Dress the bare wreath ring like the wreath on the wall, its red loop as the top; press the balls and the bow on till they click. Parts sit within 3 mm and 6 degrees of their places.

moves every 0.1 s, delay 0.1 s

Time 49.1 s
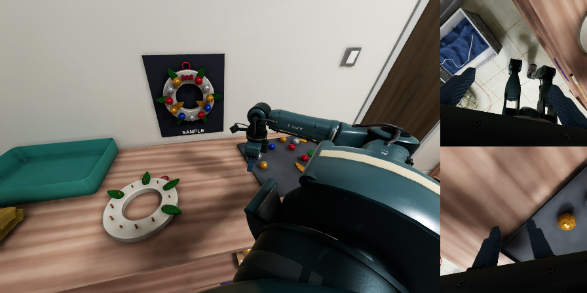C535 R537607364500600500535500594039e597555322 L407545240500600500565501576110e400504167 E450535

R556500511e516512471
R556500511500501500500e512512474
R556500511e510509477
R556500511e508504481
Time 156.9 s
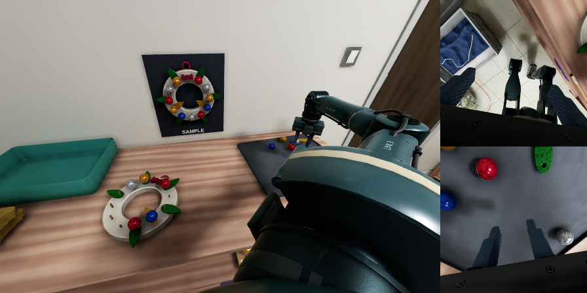C535 R597607398500600500590500456039e597547323 L407545240500600500565501576110e400503167 E450535

R508500505
hold
R500500500
R500500500500500500500
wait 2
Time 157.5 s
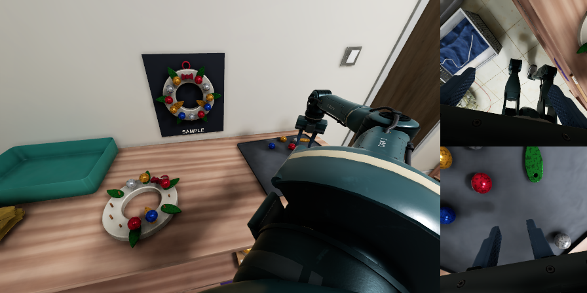C535 R600607400500600500588500452039e595547325 L407544240500600500565501576110e400503167 E450535

B499499500
B496495501
B489487502
B483479503
B478473503
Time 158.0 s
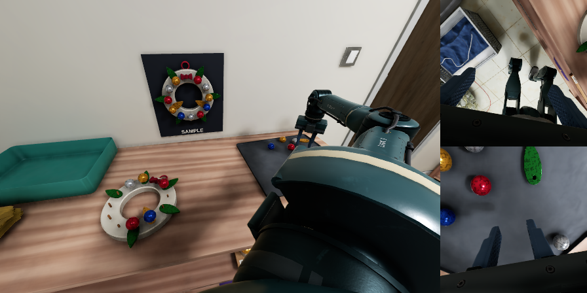C535 R600606400500600500588500452039e596547325 L407545240500600500565500576110e401503167 E450535

B476471503
B477473503
B482478503
B489486502
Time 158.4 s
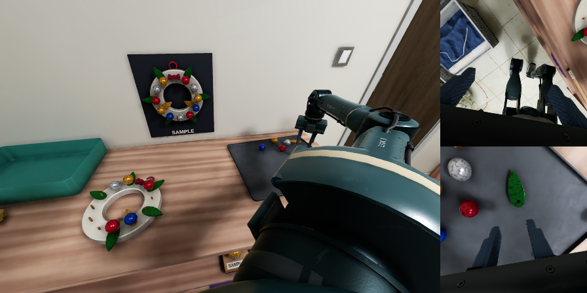C535 R600607400500600500588500452039e595547325 L407544240500600499565501576110e400503167 E450535

hold
hold
hold
hold
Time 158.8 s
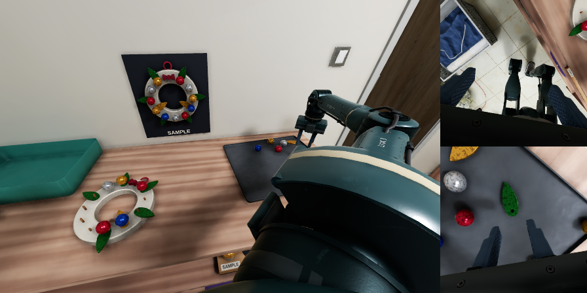C535 R600607400500600500588500452039e595547325 L407544240500600499565501576110e400503167 E450535

hold
hold
hold
R500516500
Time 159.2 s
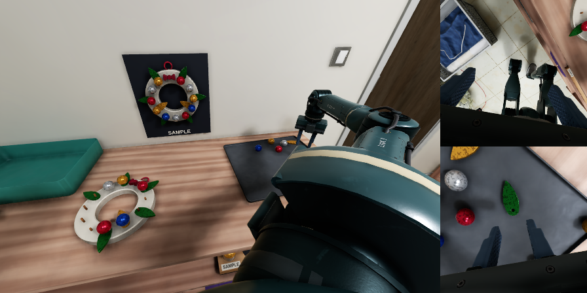C535 R600607400500600500588500452039e595547325 L407544240500600499565501576110e400503167 E450535

R499532500500501500500
R500540500
R500537500
R500528500
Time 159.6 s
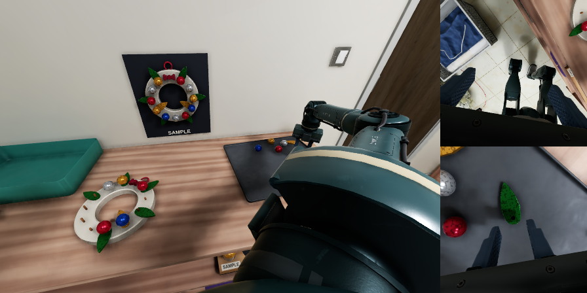C535 R600619400500600499587500451039e594547327 L407544240500600499565501576110e400503167 E450535

R500517500
R500509500
R500505500
hold
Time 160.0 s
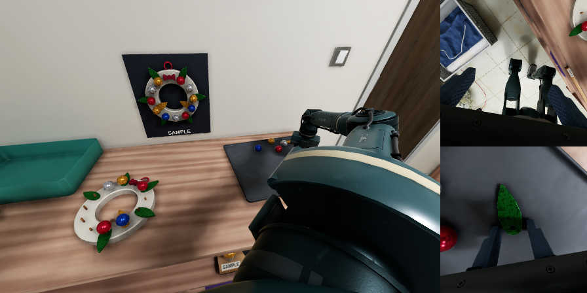C535 R600626399500600500587500451039e591548329 L407544240500600500565501576110e400503167 E450535

hold
hold
R500500500500500500487
hold
hold
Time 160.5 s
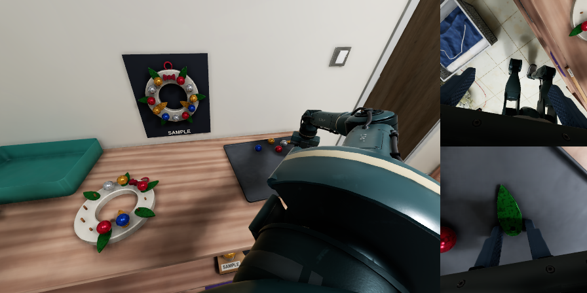C535 R600627400500600500587500451030e591548329 L407544240500600499565501576110e400503167 E450535

hold
hold
hold
R500490500
